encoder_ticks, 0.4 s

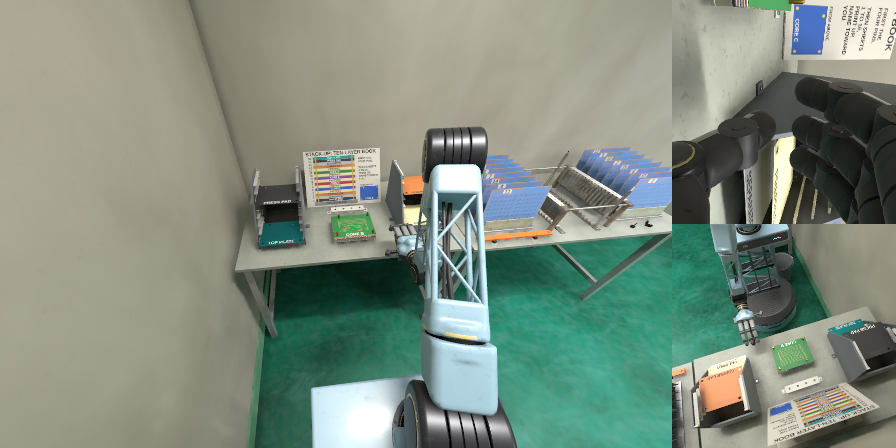R joints 13 53 -9 127 -21 -77 7, 762 -168 97, 97 1 -26, 26 0 97, 12, tips 0 -19 176, 30 16 178, 0 16 178, -30 16 178. Torso joints 499. Base. Head -6 43. Camera 22 194 876, 73 -8 -68, -11 -99 0
2196,2651,1944,3496,1808,1167,2133,12,0,-19,176,30,16,178,0,16,178,-30,16,178,499,0,0,2048,1976,2538

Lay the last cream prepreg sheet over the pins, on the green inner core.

2258,2630,1895,3421,1675,1297,2221,12,0,-18,176,30,16,178,0,16,177,-30,16,177,499,0,0,2048,1977,2538
